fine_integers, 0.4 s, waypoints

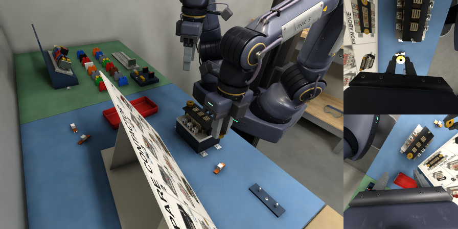R 388 -50 234, 0 -1 -100, 83 56 -1, 70. L 464 152 128, -1 0 -100, -98 19 0, 23. Camera 834 342 479, -55 -56 -61, -74 67 5
38842,-5012,23449,-14714,-27739,105,6987,46384,15210,12759,19927,-24223,-34,2349

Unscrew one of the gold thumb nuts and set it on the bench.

40596,-1214,17225,-23554,-20878,47,3787,50678,21120,9231,8679,-30155,42,1987
